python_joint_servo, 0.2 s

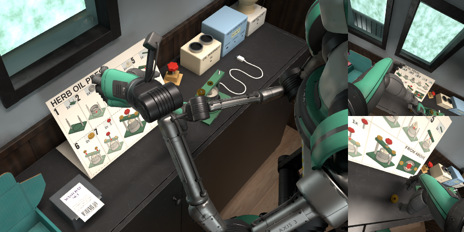R joints 5 13 -29 98 -22 -92 82, 422 -188 74, -1 0 -100, 59 -81 -1, 46, tips 15 16 125, 24 77 126, 6 78 125, -10 41 66, -21 39 60. L joints 47 29 -16 114 62 -82 69, 495 66 544, 1 -84 -55, -100 -5 6, 96, tips 15 12 123, 21 -106 124, 4 -106 125, -13 -107 122, -28 -104 102. Torso joints 442. Base. Camera 275 698 1150, 12 -65 -75, -98 -19 0
right.servo_j([0.094, 0.230, -0.513, 1.711, -0.390, -1.603, 1.430])
right.gripper.move(0.046)
right.move_thumb(0.015, 0.016, 0.125)
right.move_index(0.024, 0.077, 0.126)
right.move_middle(0.006, 0.078, 0.125)
right.move_ring(-0.010, 0.041, 0.066)
right.move_little(-0.021, 0.039, 0.060)
left.servo_j([0.819, 0.503, -0.271, 1.986, 1.086, -1.427, 1.213])
left.gripper.move(0.096)
left.move_thumb(0.015, 0.012, 0.123)
left.move_index(0.021, -0.106, 0.124)
left.move_middle(0.004, -0.106, 0.125)
left.move_ring(-0.013, -0.107, 0.122)
left.move_little(-0.028, -0.104, 0.102)
torso.move(0.442)
base.move(0.000, 0.000, 0.000)

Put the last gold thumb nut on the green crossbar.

right.servo_j([0.105, 0.217, -0.533, 1.669, -0.398, -1.576, 1.441])
right.move_thumb(0.014, 0.016, 0.125)
right.move_middle(0.007, 0.078, 0.125)
left.servo_j([0.817, 0.504, -0.271, 1.987, 1.086, -1.427, 1.213])
